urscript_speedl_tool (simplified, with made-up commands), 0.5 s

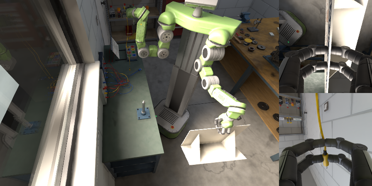R -128 545 1296, -59 25 76, -79 0 -61, 0, tips 18 -6 129, 18 5 130, -18 10 129, -18 -10 129. L 543 970 465, 0 100 -1, 10 -1 -100, 0, tips 18 13 129, 18 -2 128, -18 -2 129, -18 13 129. Base. Camera 1250, -1 78 63, 100 1 0

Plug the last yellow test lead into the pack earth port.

right: speedl(in_tool([0.000, 0.000, 0.000, 0.00, 0.00, 0.00]), a=5)
right: rq_move(255)
right: set_thumb([0.000, 0.000, 0.000])
right: set_index([0.000, 0.000, 0.000])
right: set_middle([0.000, 0.000, 0.000])
right: set_ring([0.000, 0.000, 0.000])
left: speedl(in_tool([0.000, 0.000, 0.000, 0.00, 0.00, 0.00]), a=5)
left: rq_move(255)
left: set_thumb([0.000, 0.000, 0.000])
left: set_index([0.000, 0.000, 0.000])
left: set_middle([0.000, 0.000, 0.000])
left: set_ring([0.000, 0.000, 0.000])
set_base([0.000, 0.000, 0.000])
